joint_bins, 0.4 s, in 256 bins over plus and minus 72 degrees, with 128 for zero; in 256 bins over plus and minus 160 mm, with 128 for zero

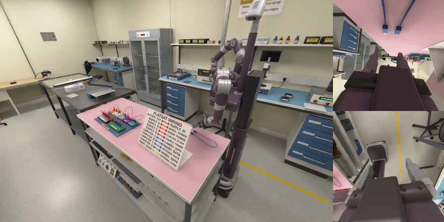R joints 19 -19 43 110 0 46 -19, 308 -273 312, 0 0 -100, 0 -100 0, 94. L joints 114 50 36 115 -107 -43 149, 141 359 93, 78 -14 -62, 23 97 7, 51. Torso joints 856. Base. Camera -320 1270 773, 58 -66 -47, -76 -64 -3

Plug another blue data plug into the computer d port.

128 128 128 128 128 128 128 255 132 139 127 121 123 126 133 139 128 128 128 128
